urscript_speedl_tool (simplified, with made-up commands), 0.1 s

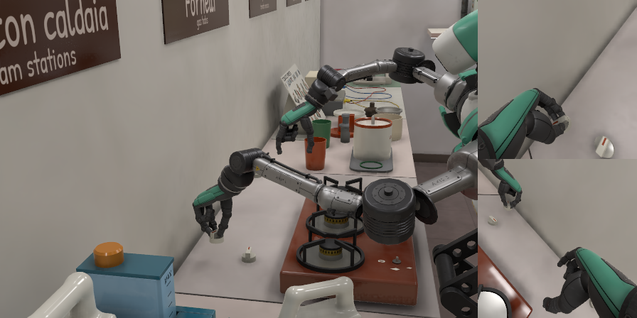R 142 455 1554, 0 100 -1, -100 0 -4, 46, tips 15 5 124, 14 88 125, 6 43 74, -10 40 66, -22 39 59. L -72 563 1257, 0 100 1, 83 1 -56, 7, tips 14 -35 124, 24 -56 126, 6 -57 124, -10 -40 60, -21 -39 54. Base. Camera 644, -1 29 96, 100 3 0

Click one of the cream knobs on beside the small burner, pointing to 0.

right: speedl(in_tool([0.000, 0.000, 0.000, 0.00, 0.00, 0.00]), a=5)
right: rq_move(133)
right: set_thumb([0.000, 0.000, 0.000])
right: set_index([0.000, 0.000, 0.000])
right: set_middle([0.000, 0.000, 0.000])
right: set_ring([0.000, 0.000, 0.000])
right: set_little([0.000, 0.000, 0.000])
left: speedl(in_tool([0.169, 0.098, -0.125, 0.01, -0.01, 0.48]), a=5)
left: rq_move(255)
left: set_thumb([0.000, 0.000, 0.000])
left: set_index([0.000, 0.000, 0.000])
left: set_middle([0.000, 0.000, 0.000])
left: set_ring([0.001, -0.009, -0.014])
left: set_little([0.000, 0.000, -0.009])
set_base([0.000, 0.000, 0.00])
